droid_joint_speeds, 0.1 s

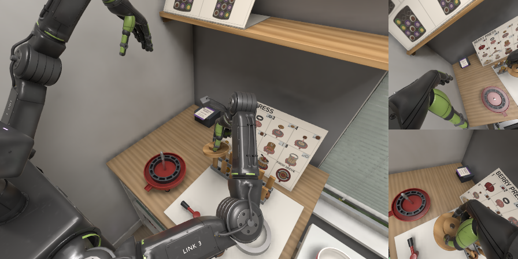R joints 84 34 -51 74 85 -103 12, 532 -193 1122, -41 4 -91, 79 51 -33, 28, tips 15 17 124, 15 75 125, 7 45 63, -10 42 56, -22 42 51. L joints 137 3 -86 29 96 -113 33, 499 92 1420, -22 -3 -97, -97 -9 23, 96, tips 15 12 123, 21 -106 124, 4 -106 125, -13 -107 122, -28 -104 102. Torso joints 439. Base. Camera 107 -417 1651, 58 43 -69, 58 -81 -2

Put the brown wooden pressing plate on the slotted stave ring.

[-0.11, -0.22, 0.06, 0.50, 0.03, 0.15, 0.38, 0.87, 0.000, 0.000, 0.000, 0.000, 0.000, 0.000, 0.000, 0.000, 0.000, 0.000, 0.000, 0.000, 0.000, 0.000, 0.000, 0.00, -0.01, 0.00, -0.02, 0.00, 0.00, -0.01, 0.00, 0.000, 0.000, 0.000, 0.000, 0.000, 0.000, 0.000, 0.000, 0.000, 0.000, 0.000, 0.000, 0.000, 0.000, 0.000, -0.001, 0.000, 0.000, 0.00]
